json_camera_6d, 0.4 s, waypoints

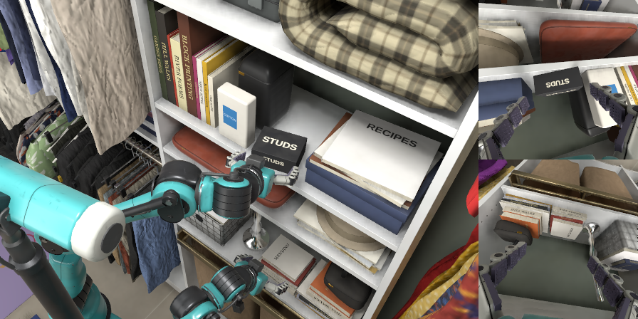R 82 322 1289, 42 11 90, -77 -48 42, 116. L 69 8 1049, 32 -23 92, -93 -28 25, 116. Camera 1450, 0 -67 -74
{"right": {"position": [0.082, 0.322, 1.289], "rotation": [-0.475, 0.872, 0.115, -0.772, -0.476, 0.421], "gripper": 0.116}, "left": {"position": [0.069, 0.008, 1.049], "rotation": [-0.199, 0.931, 0.307, -0.926, -0.282, 0.252], "gripper": 0.116}}

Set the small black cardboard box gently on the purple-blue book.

{"right": {"position": [0.082, 0.322, 1.289], "rotation": [-0.475, 0.872, 0.115, -0.772, -0.476, 0.421], "gripper": 0.116}, "left": {"position": [0.071, 0.018, 1.066], "rotation": [-0.200, 0.930, 0.308, -0.925, -0.283, 0.253], "gripper": 0.116}}
